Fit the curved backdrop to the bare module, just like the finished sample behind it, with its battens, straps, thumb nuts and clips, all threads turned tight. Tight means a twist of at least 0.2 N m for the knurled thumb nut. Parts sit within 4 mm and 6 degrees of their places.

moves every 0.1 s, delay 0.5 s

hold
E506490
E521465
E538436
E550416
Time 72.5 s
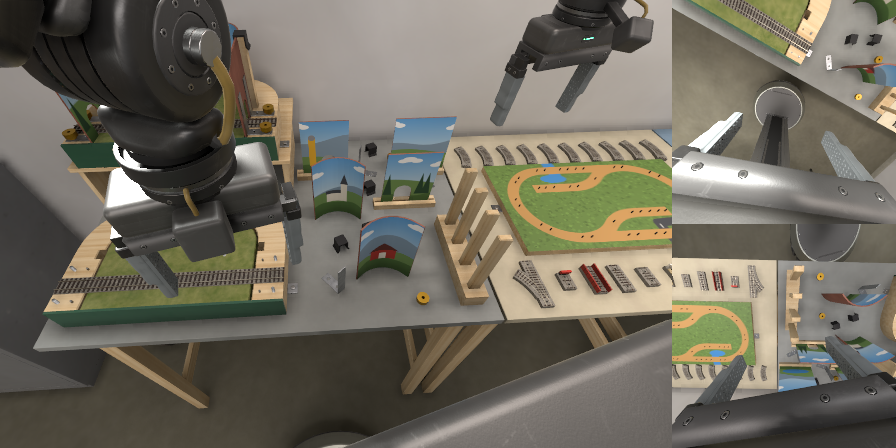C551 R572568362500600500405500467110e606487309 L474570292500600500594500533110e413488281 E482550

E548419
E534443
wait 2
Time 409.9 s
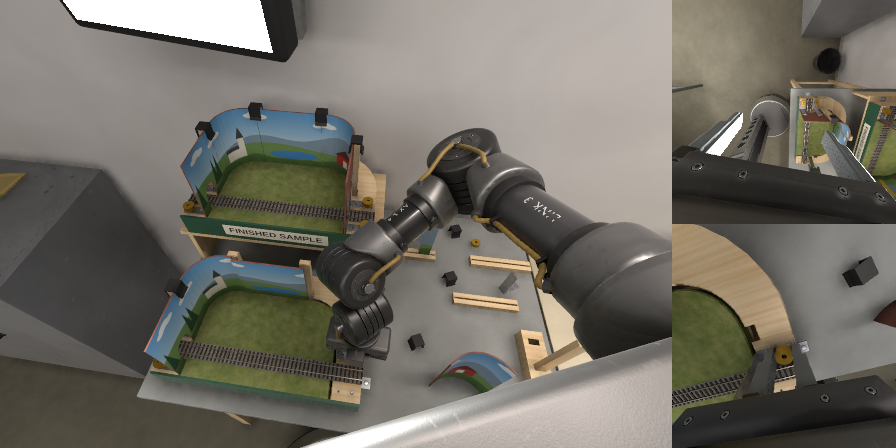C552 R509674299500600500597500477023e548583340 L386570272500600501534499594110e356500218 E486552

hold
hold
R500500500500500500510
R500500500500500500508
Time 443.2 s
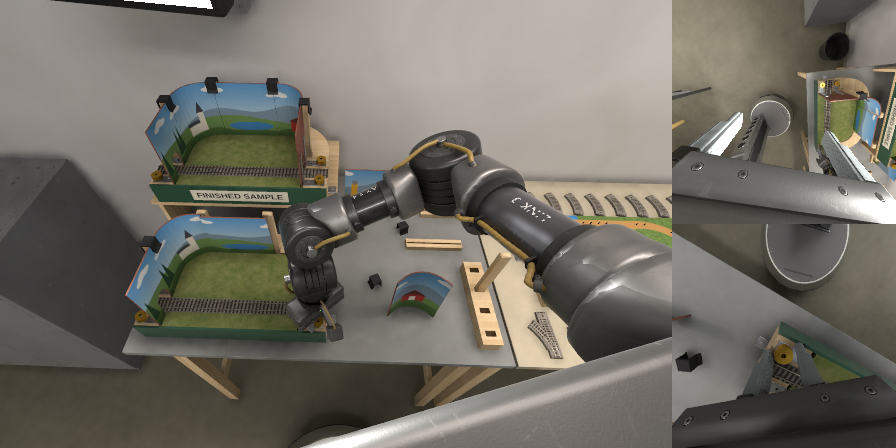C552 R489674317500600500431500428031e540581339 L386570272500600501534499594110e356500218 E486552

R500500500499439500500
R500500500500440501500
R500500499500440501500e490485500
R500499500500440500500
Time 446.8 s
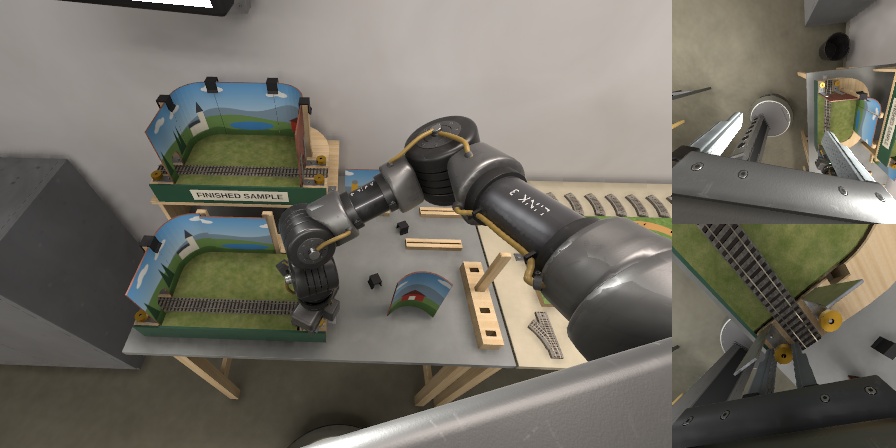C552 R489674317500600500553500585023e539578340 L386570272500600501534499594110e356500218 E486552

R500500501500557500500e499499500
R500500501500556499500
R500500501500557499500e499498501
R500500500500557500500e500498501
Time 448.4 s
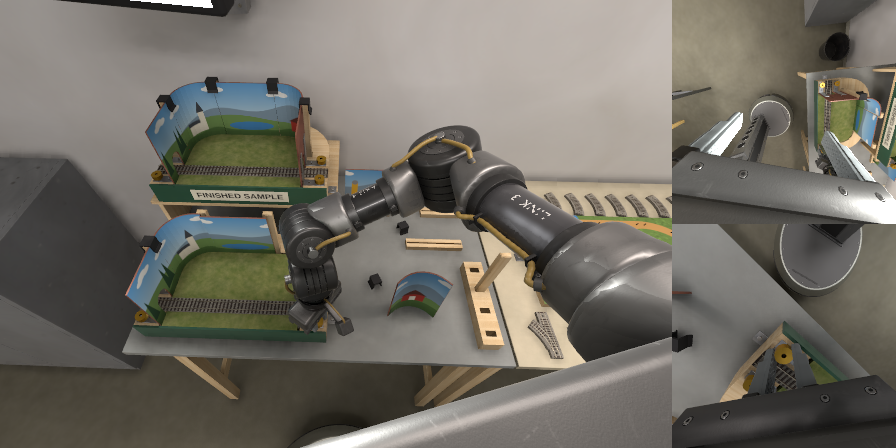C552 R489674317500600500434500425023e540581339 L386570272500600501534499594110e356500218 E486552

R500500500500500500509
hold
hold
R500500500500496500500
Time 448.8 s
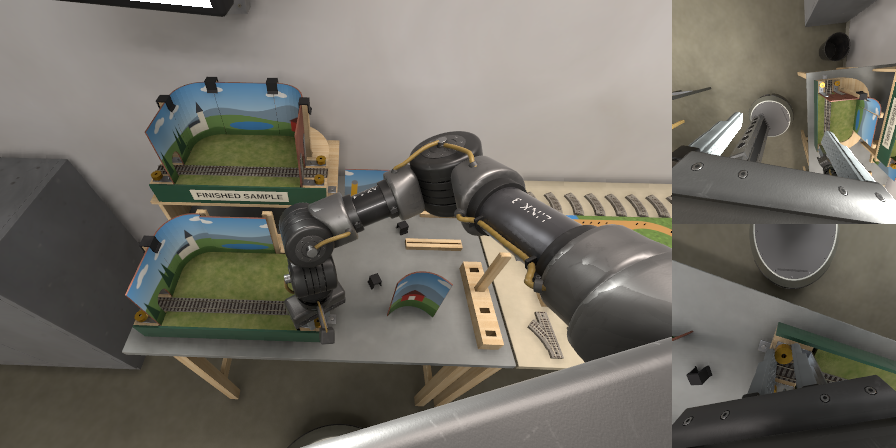C552 R489674317500600500415500448023e540583339 L386570272500600501534499594110e356500218 E486552

R500500500500475500500
R500499500500453500500
R501499499500441500500e494487503
R500500499500438500500
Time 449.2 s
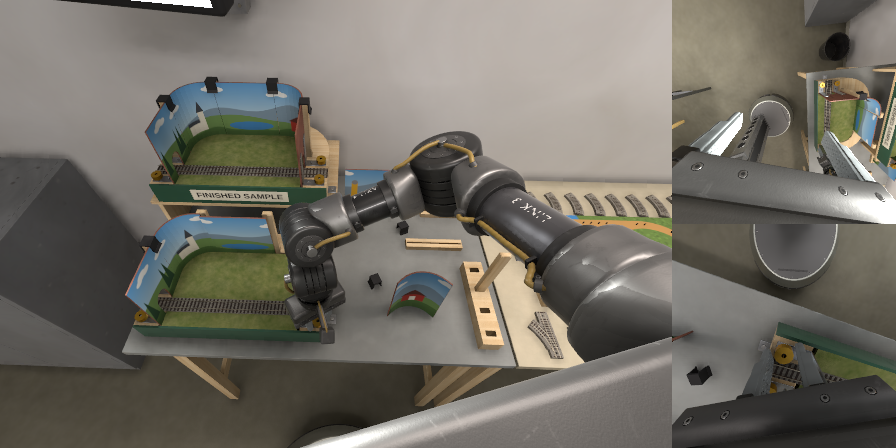C552 R489674317500600500415500448032e540583339 L386570272500600501534499594110e356500218 E486552

R500500500500440501500e493484503
R501500500500440500500
R501500500500439500500
R500500500500438500500
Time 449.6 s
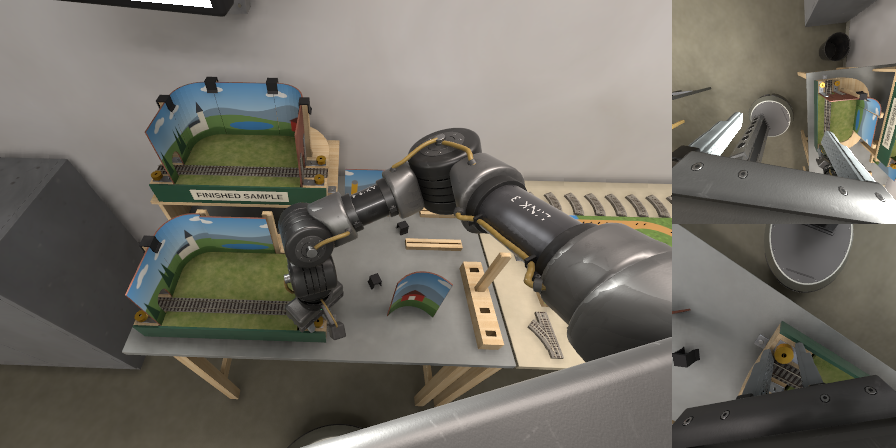C552 R489674317500600500437500422032e539581339 L386570272500600501534499594110e356500218 E486552

R500500500500438500500e490484501
R500499500500439501500
R500499500500439501500
R501500500500439500500
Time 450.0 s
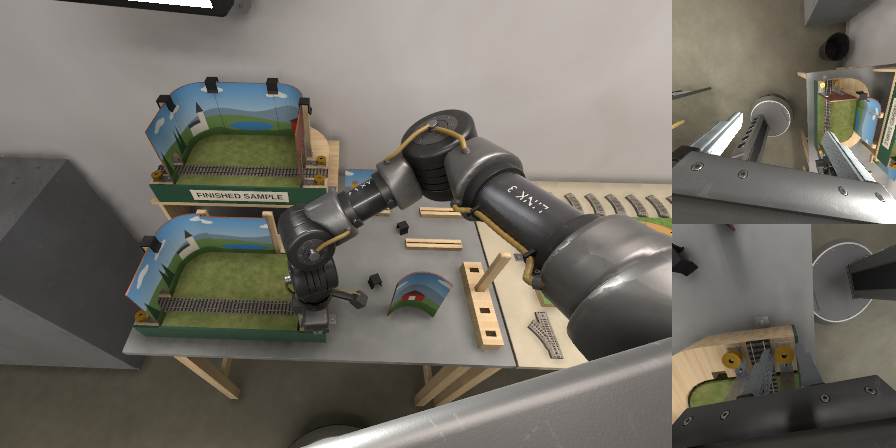C552 R489674317500600500520500402032e536575340 L386570272500600501534499594110e356500218 E486552

R501500500500439500500e493493499
R500500500500439500500e497495500
R500500500500438500500e500500500
R500499500500439501500e502503500
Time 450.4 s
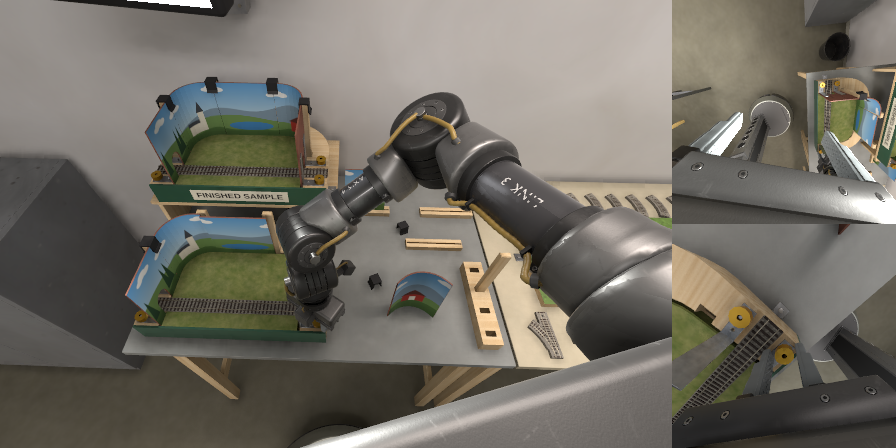C552 R489674317500600500589500454032e532569341 L386570272500600501534499594110e356500218 E486552

R500500500500439501500
R501500500500439500500e500500500
R500500500500439500500
R500500500500439500500e504503501
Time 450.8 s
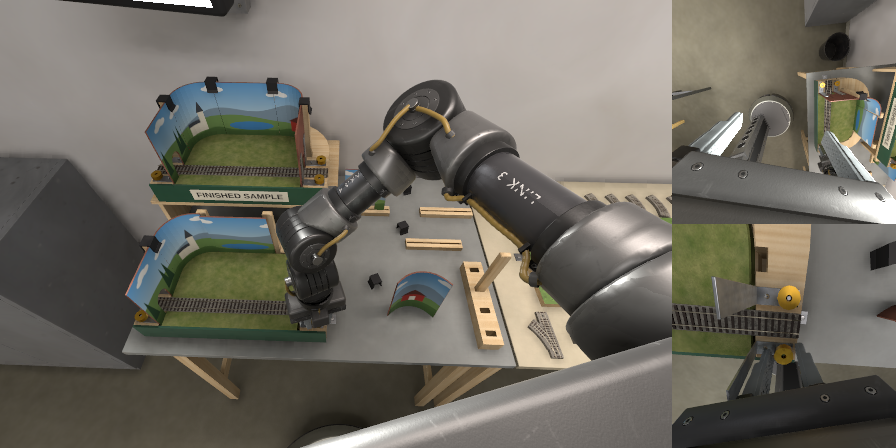C552 R489674317500600500592500540032e530565341 L386570272500600501534499594110e356500218 E486552

R500500500500439501500
R500500500500439501500e503501501
R500499500500439500500e499498500
R501500500500440500500e501501500
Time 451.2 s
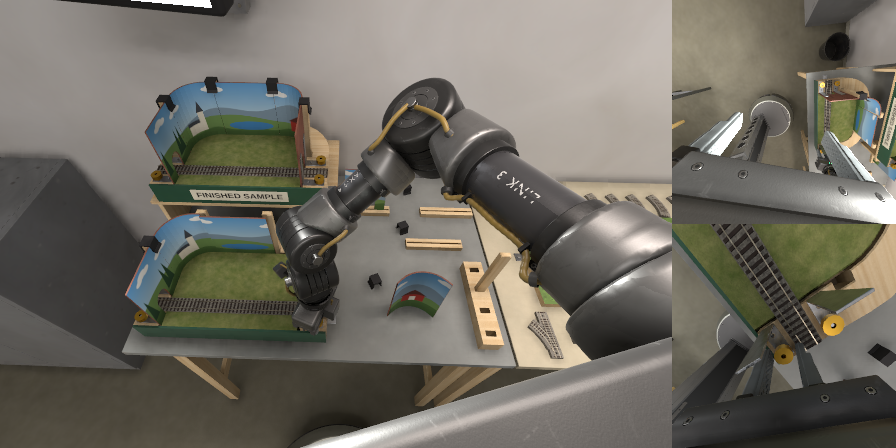C552 R489674317500600500527500596032e530565340 L386570272500600501534499594110e356500218 E486552

R500500500500439500500
R500500500500443500469
R500499500500463500500
R500500499500486500500
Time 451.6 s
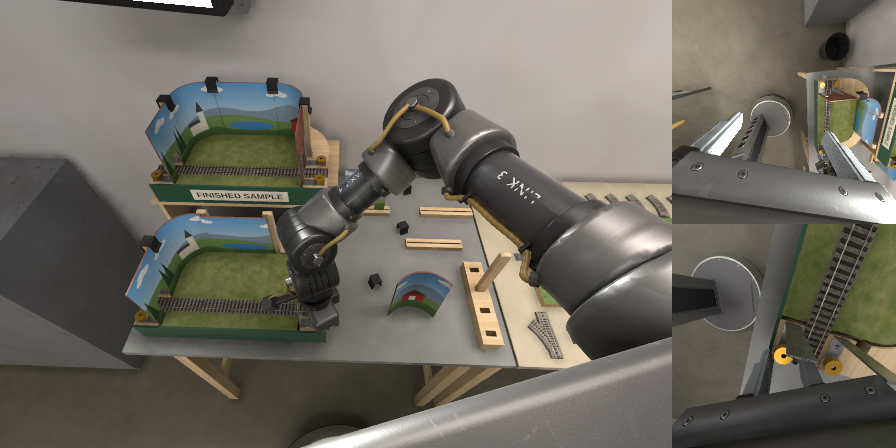C552 R489674317500600500442500582032e530565341 L386570272500600501534499594110e356500218 E486552

hold
hold
hold
R500500500500504500500
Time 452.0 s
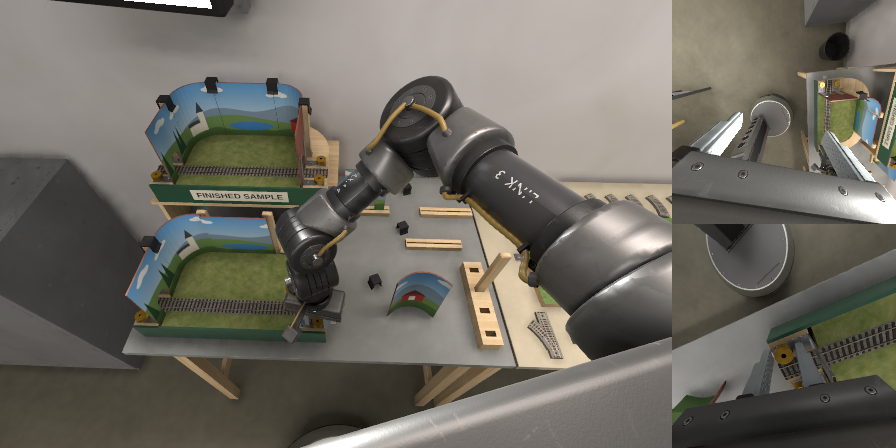C552 R489674317500600500400500509032e528563340 L386570272500600501534499594110e356500218 E486552

R500500500500525500500
R500500500500547500500
R500500500500559500500
R500500500500561500500
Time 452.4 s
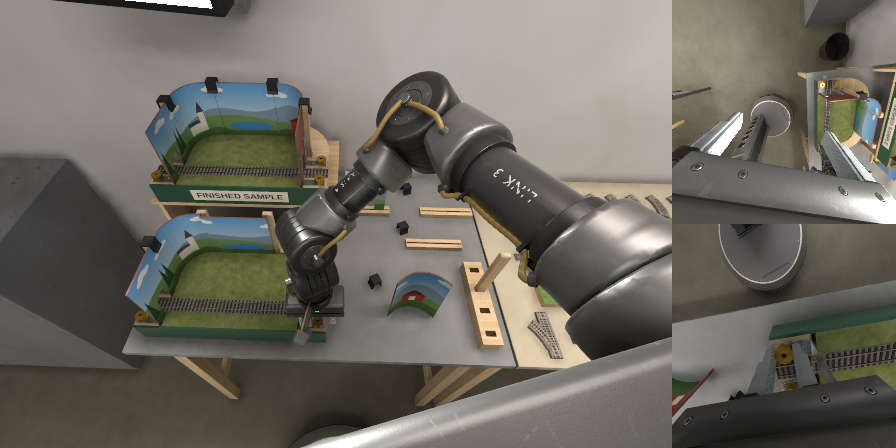C552 R489674317500600500400500497024e527562340 L386570272500600501534499594110e356500218 E486552

R500500500500561500500
R500500500500561500500
R500500500500561500500
R500500500500562500500
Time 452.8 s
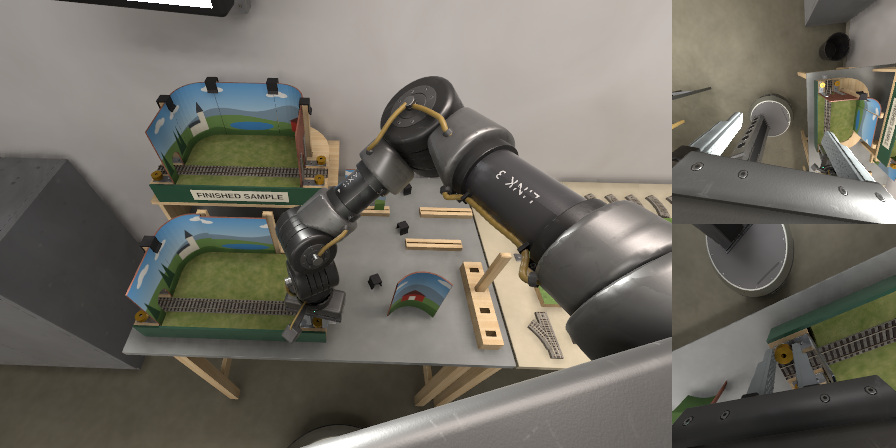C552 R489674317500600500405500530024e530565340 L386570272500600501534499594110e356500218 E486552

R500500500500562500500
R500500500500562500500
R500500500500561500500e506512498
R500500500500561500500e502505499
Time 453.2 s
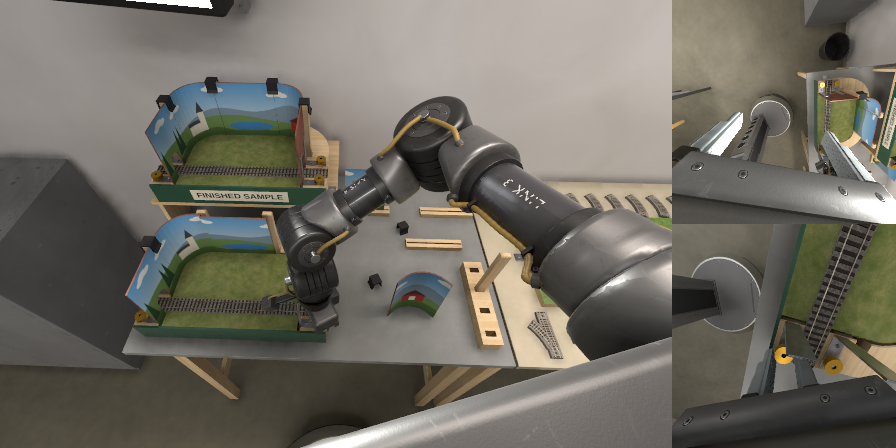C552 R489674317500600500463500593024e534572341 L386570272500600501534499594110e356500218 E486552

R500500500500561500500e501501500
R500500500499561500500e498498500
R500500501499561500500e500499500
R500500501500561500500e501501500
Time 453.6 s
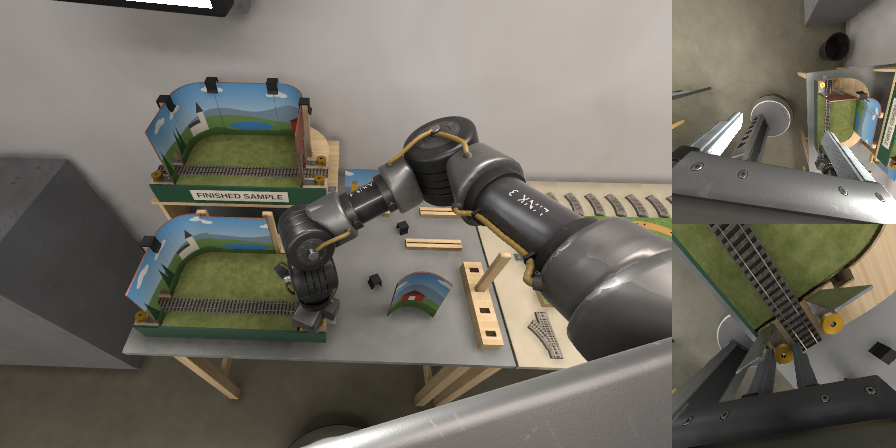C552 R489674317500600500549500587024e538579340 L386570272500600501534499594110e356500218 E486552

R500500501500562499500e499500500
R500500501500562499500e499500500
R500500500500561499500e499499500
R500500500500561499500e500503499
